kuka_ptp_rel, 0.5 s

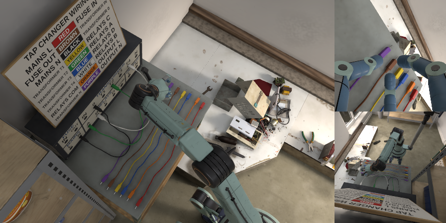R joints 15 24 69 -43 68 152, 567 -313 76, -1 -70 -72, -88 -33 34, 25, tips 0 -21 146, 18 10 146, -18 10 147. Torso joints 20. Base. Camera 298 244 1246, 16 -36 -92, -84 -54 7

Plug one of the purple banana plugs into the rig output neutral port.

PTP_REL {A1 3.22, A2 3.35, A3 2.64, A4 -1.20, A5 -6.84, A6 1.63}
GRIP(25.7)
